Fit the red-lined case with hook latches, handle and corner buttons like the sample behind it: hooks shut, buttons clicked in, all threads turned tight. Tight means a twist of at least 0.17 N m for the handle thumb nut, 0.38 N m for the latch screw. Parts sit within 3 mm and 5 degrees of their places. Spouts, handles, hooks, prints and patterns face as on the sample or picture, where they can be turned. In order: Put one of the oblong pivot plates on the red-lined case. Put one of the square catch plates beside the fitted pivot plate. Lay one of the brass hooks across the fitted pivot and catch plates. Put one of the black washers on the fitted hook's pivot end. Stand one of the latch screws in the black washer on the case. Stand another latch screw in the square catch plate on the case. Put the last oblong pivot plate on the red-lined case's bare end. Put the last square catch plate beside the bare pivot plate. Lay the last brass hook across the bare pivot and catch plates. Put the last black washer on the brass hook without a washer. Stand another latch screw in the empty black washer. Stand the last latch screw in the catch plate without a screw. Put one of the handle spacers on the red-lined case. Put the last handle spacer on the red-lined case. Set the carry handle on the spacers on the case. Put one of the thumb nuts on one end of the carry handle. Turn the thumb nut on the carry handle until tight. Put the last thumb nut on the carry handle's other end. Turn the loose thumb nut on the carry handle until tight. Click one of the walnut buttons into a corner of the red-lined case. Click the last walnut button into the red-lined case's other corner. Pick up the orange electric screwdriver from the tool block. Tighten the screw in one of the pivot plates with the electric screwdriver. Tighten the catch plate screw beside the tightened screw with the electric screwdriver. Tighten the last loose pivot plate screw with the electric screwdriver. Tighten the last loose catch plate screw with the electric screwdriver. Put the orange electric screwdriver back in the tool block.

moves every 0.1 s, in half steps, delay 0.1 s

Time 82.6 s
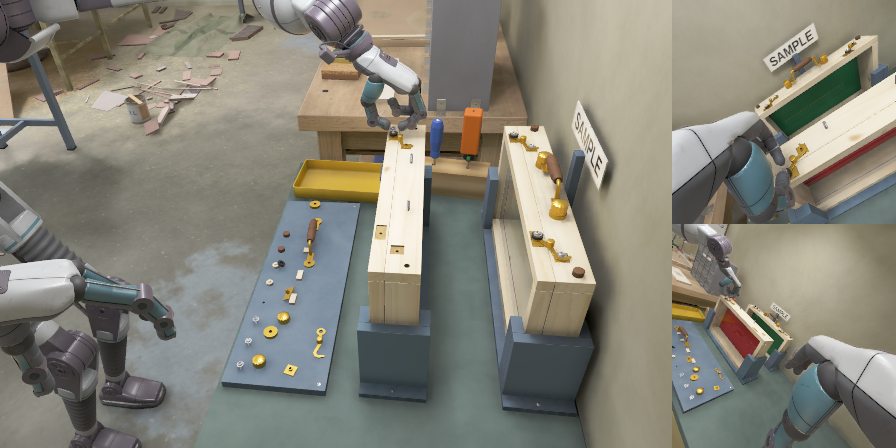C538 R430609340528596510590470532119t521486652i530630654m506630655e281555321 L523629494500600500401500515003t524459633i526424636m509446592e430570592

L499464499
L486456497
L466452494
L436458490e490474521
L412472485e487478527
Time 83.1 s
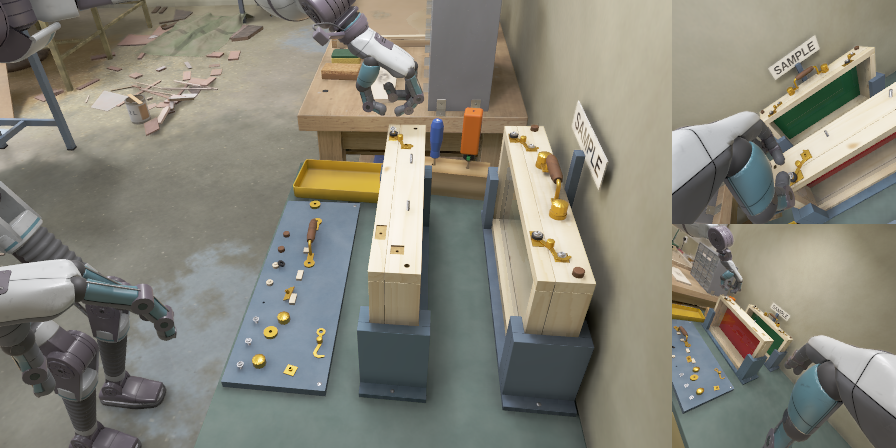C538 R430609340528596510590470532119t521486652i530630654m506630655e281555321 L518619493501600500401501515004t524459633i526424636m509445593e429565595

L398486482e486488528
L397492481e488494523
L397494481e490494518
L396498479e493496513
L396496479e494494508
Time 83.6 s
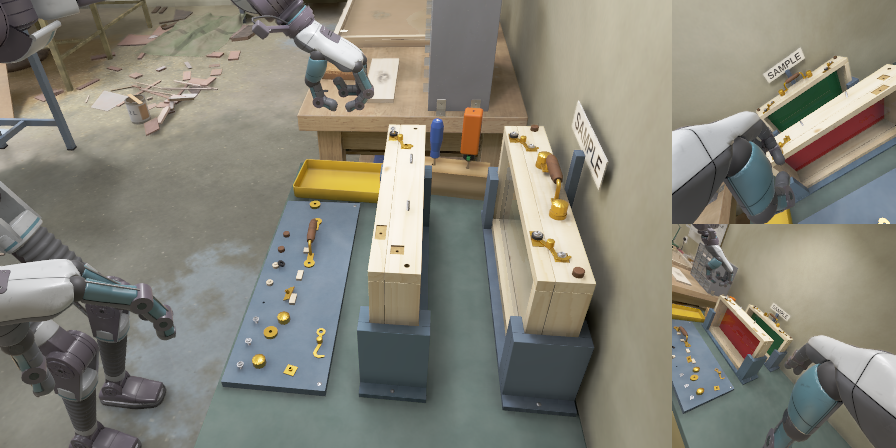C538 R430609340528595510590470532119t521486652i530630654m506630655e281555321 L489615487501600500401501515004t524459633i526424636m509445593e425563602

L394498478e497494506
L398506471e504498493
L403520461e514506475
L418534448e523514458
L436550437e530524439
